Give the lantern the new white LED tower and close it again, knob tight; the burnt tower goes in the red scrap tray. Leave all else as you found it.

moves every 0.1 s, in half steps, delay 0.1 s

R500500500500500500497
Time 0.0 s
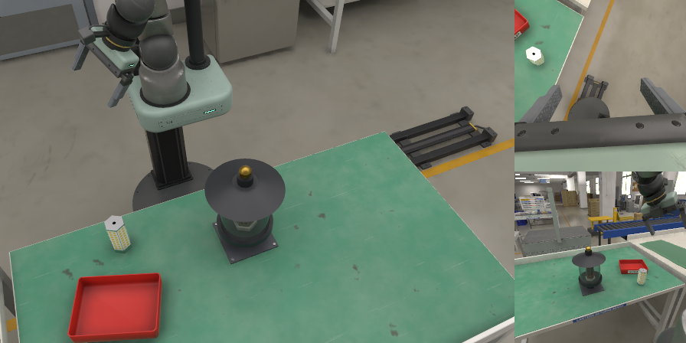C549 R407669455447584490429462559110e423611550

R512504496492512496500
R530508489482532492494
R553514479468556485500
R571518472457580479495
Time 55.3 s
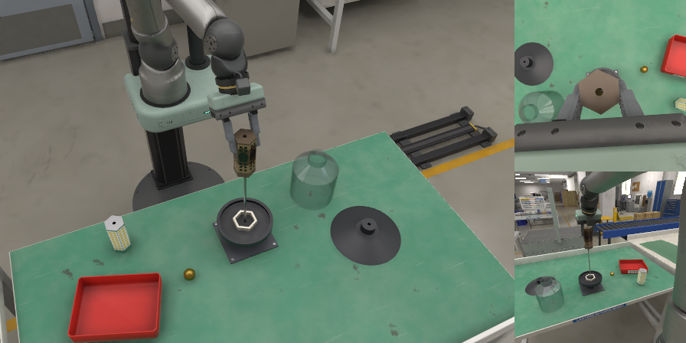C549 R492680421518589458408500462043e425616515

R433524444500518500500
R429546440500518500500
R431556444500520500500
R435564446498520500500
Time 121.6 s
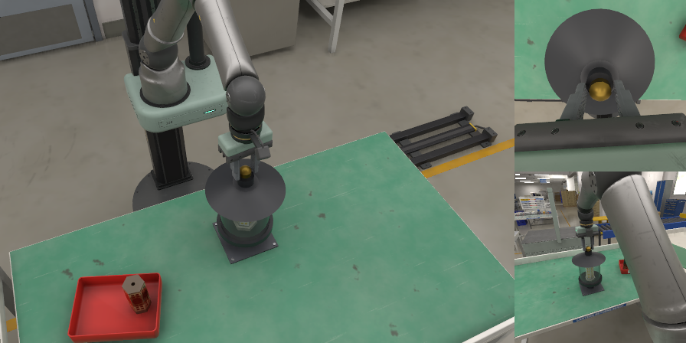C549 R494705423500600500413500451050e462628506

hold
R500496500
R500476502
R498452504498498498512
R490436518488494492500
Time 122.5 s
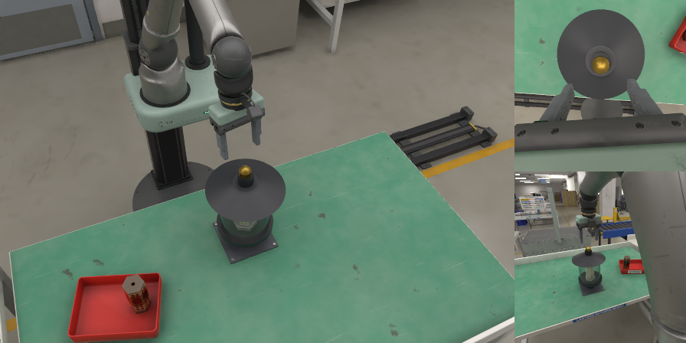C549 R491689429509599487417500444073e451618519

R489470524486490492500
R498486510492494496500
R498496504
hold
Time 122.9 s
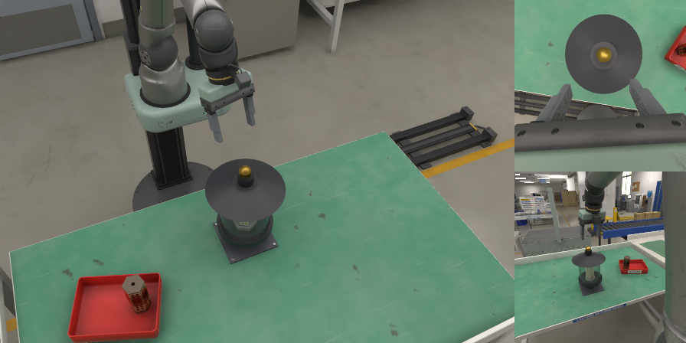C549 R488682434518596477421499438079e440613530

hold
hold
hold
hold
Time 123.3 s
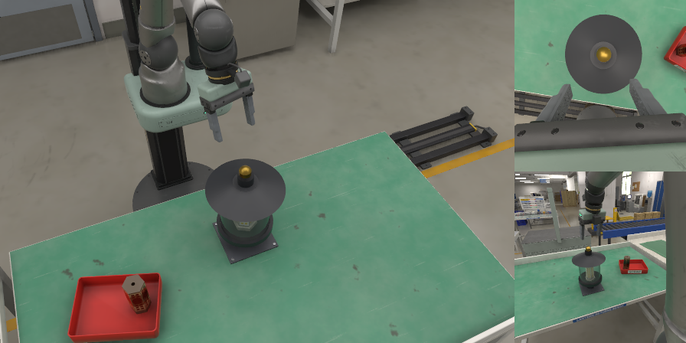C549 R488682435517596477421499438079e440613530

hold
hold
hold
hold
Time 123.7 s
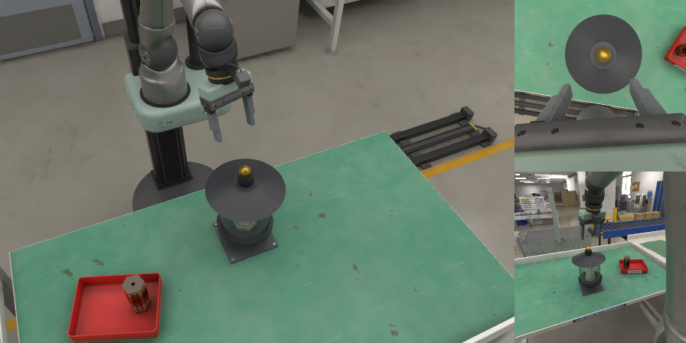C549 R488682435517596477421499438079e440613530

done
